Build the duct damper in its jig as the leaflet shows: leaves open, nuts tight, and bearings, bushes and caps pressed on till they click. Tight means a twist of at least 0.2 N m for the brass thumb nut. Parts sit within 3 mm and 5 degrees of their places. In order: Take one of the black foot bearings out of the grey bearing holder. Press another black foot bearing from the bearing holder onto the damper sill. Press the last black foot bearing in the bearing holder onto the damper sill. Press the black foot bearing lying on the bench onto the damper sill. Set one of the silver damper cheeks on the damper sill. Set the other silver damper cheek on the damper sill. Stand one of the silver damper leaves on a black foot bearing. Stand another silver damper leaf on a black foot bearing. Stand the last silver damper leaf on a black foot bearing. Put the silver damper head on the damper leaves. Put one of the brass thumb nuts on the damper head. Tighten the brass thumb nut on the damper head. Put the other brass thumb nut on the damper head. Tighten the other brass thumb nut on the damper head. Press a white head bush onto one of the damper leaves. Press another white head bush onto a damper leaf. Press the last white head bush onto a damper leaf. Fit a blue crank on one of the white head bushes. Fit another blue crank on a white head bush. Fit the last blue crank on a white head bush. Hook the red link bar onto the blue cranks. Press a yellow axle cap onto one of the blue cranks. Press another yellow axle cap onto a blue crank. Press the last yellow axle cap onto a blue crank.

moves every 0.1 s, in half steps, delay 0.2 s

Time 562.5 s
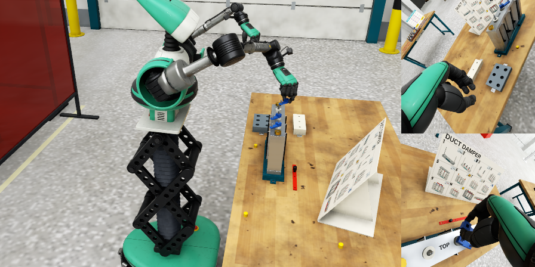C529 R584680652500600500563500423005t515534624i515563625m507545563r490542556l478541551e518614605 L553665765500600500427500569008t515464624i524442625m506442626r490460566l478461559e470663798

B492523500
B494519500
B495515500
B496511500
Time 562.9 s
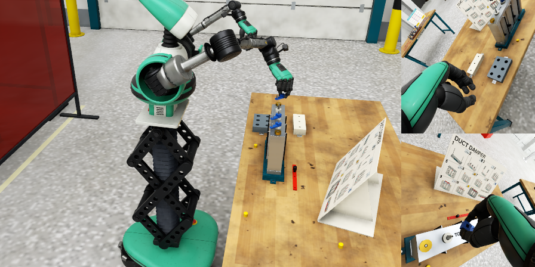C529 R582680663500600500563500423005t515534624i515563625m507545563r490542556l478541551e516614616 L551665777500600500427500569008t515464624i524442625m506442626r490460566l478461559e468663809

B497507500
Rt501507498i501491497r499501500
hold
hold
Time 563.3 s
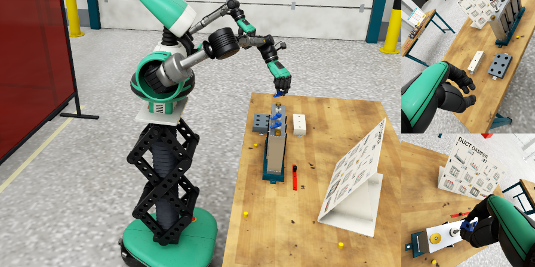C529 R582680667500600500563500423005t515534624i515563625m507545563r490542556l478541551e515614619 L551665781500600500427500569008t515464624i524442625m506442626r490460566l478461559e468663812

hold
hold
hold
R499500498
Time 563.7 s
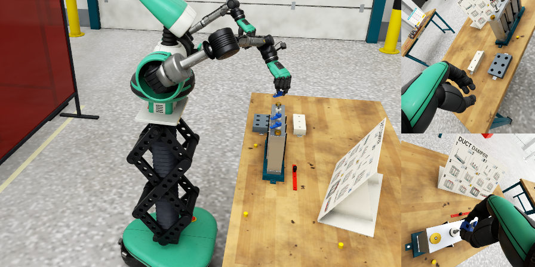C529 R582680667500600500563500423005t515533624i515562625m507545563r489543556l478541551e515614619 L551665780500600500427500569008t515464624i524442625m506442626r490460566l478461559e468663812

R496504495
R496512491500502500500
R496518491
R495520494
